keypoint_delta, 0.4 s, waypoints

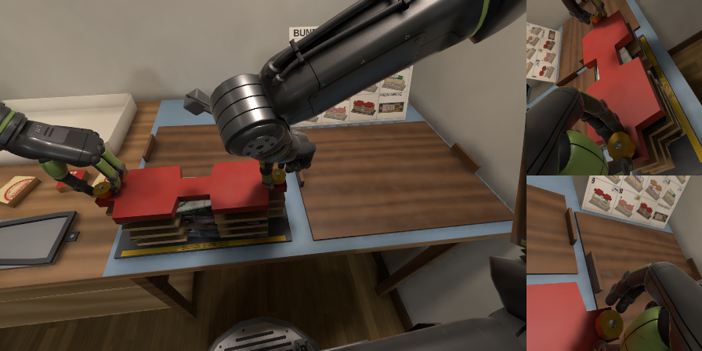R 29 333 290, -1 100 -1, 56 1 83, 40, tips 15 19 124, 24 74 125, 6 74 125, -10 40 66, -21 39 60. L -298 333 258, 0 100 2, -96 1 -26, 22, tips 17 -28 124, 23 -67 125, 6 -62 125, -10 -43 56, -22 -42 51. Base. Head -10 49. Camera 494, 0 76 65, 100 0 0

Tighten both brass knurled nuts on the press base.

R500499499497501496502501503t500500500i500501501m500500500r500500500l500500500 L500500500514500502485500495t495470488i498518494m500514493r499500500l500500500 B500500500
